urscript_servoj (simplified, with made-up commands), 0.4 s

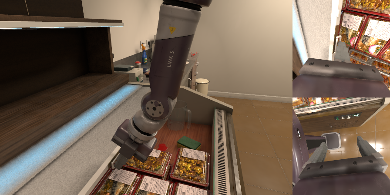R joints -19 15 -4 125 37 45 78, 352 9 467, -5 43 -90, 100 7 -2, 94. L joints 89 23 65 79 2 -18 90, 68 614 203, 0 50 -87, 0 -87 -50, 0. Torso joints 863. Camera -264 406 544, 87 33 -37, 34 -94 -3
right: servoj([-0.3243, 0.2615, -0.0679, 2.1803, 0.6508, 0.7779, 1.3591])
right: rq_move(0)
left: servoj([1.5476, 0.3955, 1.1411, 1.3863, 0.0281, -0.3071, 1.5680])
left: rq_move(255)
set_torso([0.863])

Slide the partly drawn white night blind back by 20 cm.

right: servoj([-0.3271, 0.2609, -0.0685, 2.1800, 0.6483, 0.7776, 1.3639])
left: servoj([1.5487, 0.6249, 0.9485, 1.1500, 0.1385, -0.1140, 1.4612])
